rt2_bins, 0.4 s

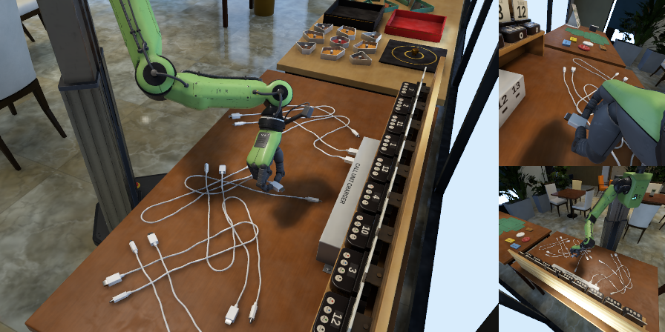R 365 -586 875, 17 -27 -95, -76 -65 4, 6, tips 18 32 106, 18 61 108, 7 45 63, -10 43 55. Base. Camera 155 -1246 1536, 17 74 -65, 98 -22 1

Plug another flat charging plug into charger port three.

0 124 128 130 128 126 128 255 128 128 128 128 128 128 128 128 128 128 128 128 142 128 135
